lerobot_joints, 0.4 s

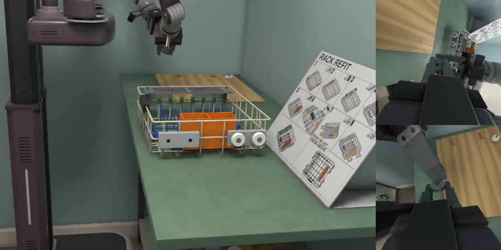R joints -22 4 77 78 92 44 -151, 341 87 175, 0 74 -67, 100 0 0, 34. L joints 18 -5 66 110 93 45 -99, 346 118 203, 35 -62 -70, 1 -74 67, 20. Torso joints 874. Base. Camera 93 -1662 459, 19 93 -31, 98 -18 4
{"right_j1.pos": -21.6, "right_j2.pos": 3.6, "right_j3.pos": 77.2, "right_j4.pos": 78.4, "right_j5.pos": 91.5, "right_j6.pos": 43.6, "right_j7.pos": -151.4, "right_grip.pos": 37, "left_j1.pos": 18.1, "left_j2.pos": -5.0, "left_j3.pos": 66.0, "left_j4.pos": 110.2, "left_j5.pos": 92.6, "left_j6.pos": 44.6, "left_j7.pos": -98.7, "left_grip.pos": 21, "t1.pos": 874.3, "forward.pos": 0.0, "left.pos": 0.0, "turn_left.pos": 0.0}

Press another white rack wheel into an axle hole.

{"right_j1.pos": -11.5, "right_j2.pos": 0.1, "right_j3.pos": 76.1, "right_j4.pos": 84.5, "right_j5.pos": 80.6, "right_j6.pos": 42.9, "right_j7.pos": -151.4, "right_grip.pos": 26, "left_j1.pos": 0.7, "left_j2.pos": -5.0, "left_j3.pos": 51.2, "left_j4.pos": 118.6, "left_j5.pos": 87.6, "left_j6.pos": 24.9, "left_j7.pos": -77.2, "left_grip.pos": 21, "t1.pos": 874.3, "forward.pos": 0.0, "left.pos": 0.0, "turn_left.pos": 0.0}
